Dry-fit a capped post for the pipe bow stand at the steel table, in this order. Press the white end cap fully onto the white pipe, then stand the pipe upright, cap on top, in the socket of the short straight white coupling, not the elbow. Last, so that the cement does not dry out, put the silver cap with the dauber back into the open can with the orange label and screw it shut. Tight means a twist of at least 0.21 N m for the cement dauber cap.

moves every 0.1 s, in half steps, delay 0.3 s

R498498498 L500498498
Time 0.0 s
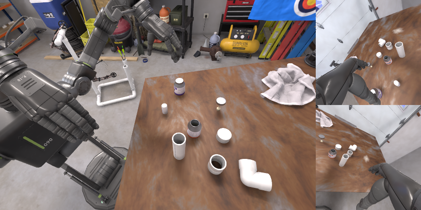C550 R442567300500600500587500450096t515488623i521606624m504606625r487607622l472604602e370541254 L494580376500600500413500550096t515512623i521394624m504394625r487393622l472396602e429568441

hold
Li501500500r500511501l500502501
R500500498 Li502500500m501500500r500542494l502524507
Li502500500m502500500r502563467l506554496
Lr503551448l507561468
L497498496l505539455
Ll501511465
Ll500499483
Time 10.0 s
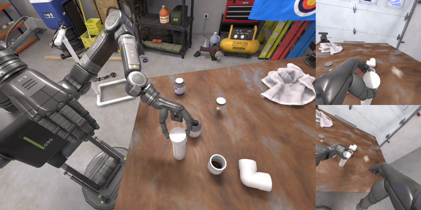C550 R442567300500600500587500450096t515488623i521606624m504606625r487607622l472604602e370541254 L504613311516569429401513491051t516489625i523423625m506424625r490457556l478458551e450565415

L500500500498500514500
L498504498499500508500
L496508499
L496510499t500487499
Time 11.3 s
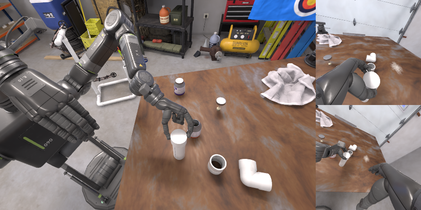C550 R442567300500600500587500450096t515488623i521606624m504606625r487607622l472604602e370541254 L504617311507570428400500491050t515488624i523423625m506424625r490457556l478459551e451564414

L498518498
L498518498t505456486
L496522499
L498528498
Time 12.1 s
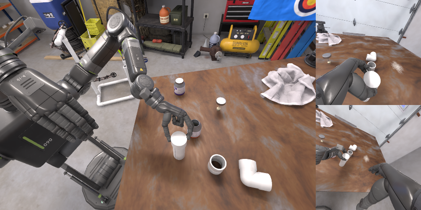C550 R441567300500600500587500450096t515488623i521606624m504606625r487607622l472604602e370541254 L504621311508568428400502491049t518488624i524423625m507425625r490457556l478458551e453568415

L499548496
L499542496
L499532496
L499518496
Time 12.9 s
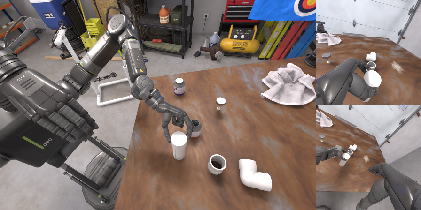C550 R442567300500600500587500450096t515488623i521606624m504606625r487607622l472604602e370541254 L504622311508568427400502491048t521488624i525423625m507425625r490457556l478458551e453568415

Lt503456486
hold
hold
L498496498t503463490i498520496m500518494
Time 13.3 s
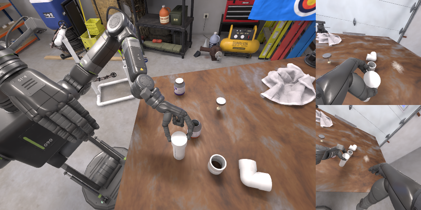C550 R442567300500600500587500450096t515488623i521606624m504606625r487607622l472604602e370541254 L504621311507569428400500491049t518487624i524423625m506425625r490457556l478458551e452567414

L498492498t503467493i498518497m500516495
L498482498t503471494i498516497m500514496
L498468498t502474495i499515497m500513496
L501452496t501475496i499514498m500512497
L507442493500500498500t501477496i499513498m500511497
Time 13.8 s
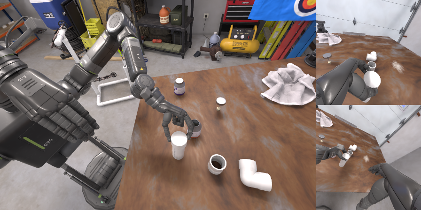C550 R442567300500600500587500450096t515488623i521606624m504606625r487607622l472604602e370541254 L504620311507570429400500491049t519488625i524423625m506425625r490457556l478458551e452566414

L526438484501500496500i499512498
L544438473501500492500t501478496m500510497e503482467
L565444462500500488500t501478497i499511498e526508462
L578456456500500486500t501479497e540526455
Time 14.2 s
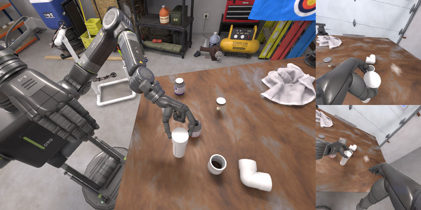C550 R442567300500600500587500450096t515488623i521606624m504606625r487607622l472604602e370541254 L507610310507570429400501491050t519489624i524423625m506425625r490457556l478458551e449561412

L586472456500500486500m500509497e545536449
L584486457500500488500e538532444
L566500466500500490500e529524451
L543508475501500492500
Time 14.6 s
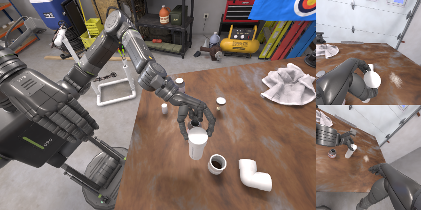C550 R442567300500600500587500450096t515488623i521606624m504606625r487607622l472604602e370541254 L523601301513569429401510491050t519489624i524423625m506425625r490457556l478458551e455564403

L521510489t502479498i499510499m500509498
L508508497499498496500
L500504500
hold
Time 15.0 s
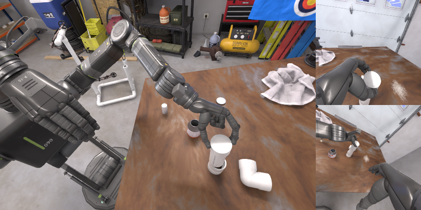C550 R442567300500600500587500450096t515488623i521606624m504606625r487607622l472604602e370541254 L533602296516569430401514492050t519489624i524423625m506425625r490457556l478458551e459567396

hold
hold
hold
hold
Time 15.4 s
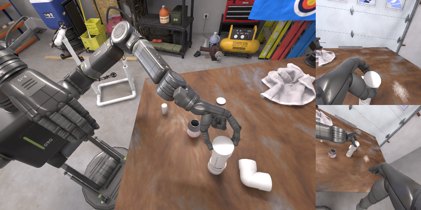C550 R442567300500600500587500450096t515488623i521606624m504606625r487607622l472604602e370541254 L534604296517569429402515491050t520489625i524423626m506425625r490457556l478458551e460568395

hold
L496500501500500498500
L494504503499500496500
L494508503499500494500
L494508503497500492500
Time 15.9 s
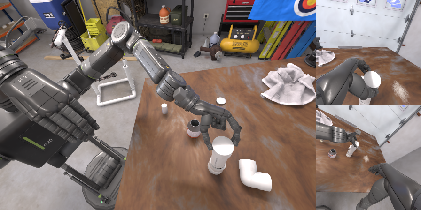C550 R442567300500600500587500450096t515488623i521606624m504606625r487607622l472604602e370541254 L534604296517569429402515491050t520489625i524423626m506425625r490457556l478458551e460568395

L492504501t502479497
L488500500
L488498500500502498500
L488498498
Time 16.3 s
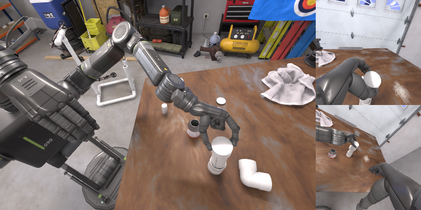C550 R442567300500600500587500450096t515488623i521606624m504606625r487607622l472604602e370541254 L534606297520567429402519491050t520489625i524423626m506425625r490457556l478458551e461570397

L492500499500500502500
L498500500501500504500
L508500501500500510500
L514498502498500514500
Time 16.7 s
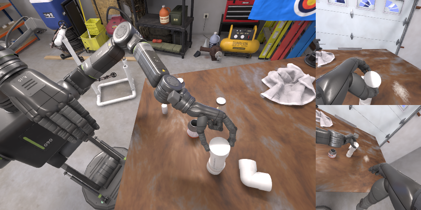C550 R442567300500600500587500450096t515488623i521606624m504606625r487607622l472604602e370541254 L532606296520567428402520491050t521489625i524423626m506426625r490457556l478458551e461570397

L518498501499500518500t500480497
L518500501498500516500
L510502500498500510500
L504506499499500506500
